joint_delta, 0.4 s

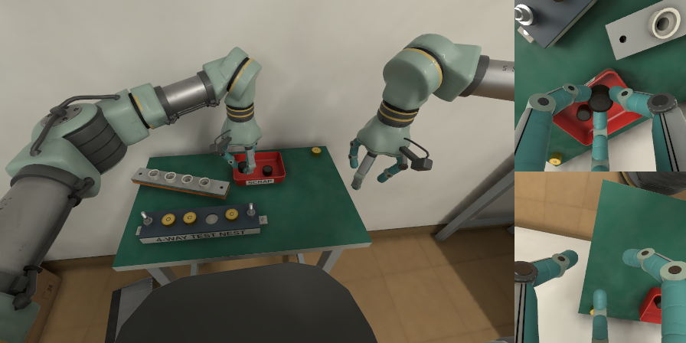R joints 114 60 -107 118 -112 106 132, 419 -307 126, 0 0 -100, 35 94 0, 59, tips 0 -37 147, 33 19 147, -32 18 146. L joints 89 4 -82 74 -134 121 107, 533 -35 85, -1 1 -100, 19 98 1, 24, tips 0 20 146, 17 -10 146, -17 -10 146. Torso joints 246. Base. Camera 106 -13 503, 68 -10 -72, -14 -99 0

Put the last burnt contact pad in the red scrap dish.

R500499501501500500502501t500500500i500500500m500500500 L492404496286493458480485t500484492i479512487m520511488 B500500500
